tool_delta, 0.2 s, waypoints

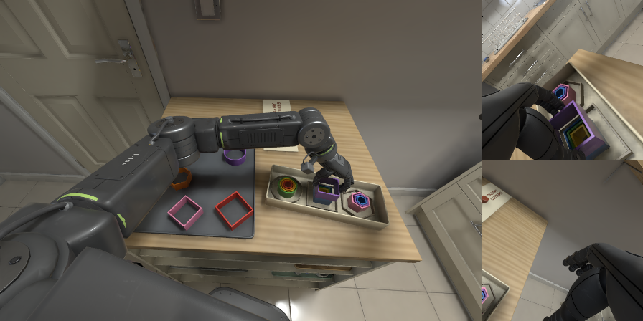R 409 208 223, 0 100 0, 32 0 95, 81, tips 13 -10 103, 18 89 104, 3 90 105, -11 90 102, -24 88 86. L 239 458 284, -1 100 -2, -97 0 24, 51, tips 13 -7 104, 20 -71 106, 6 -71 105, -8 -35 47, -18 -35 43. Base. Head 18 51. Camera 529, 0 77 63, 100 0 0

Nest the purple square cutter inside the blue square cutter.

R500500500500500500500 L500500512500500500485t501485499i499508500m500507499r500501501l500500500 B500500500
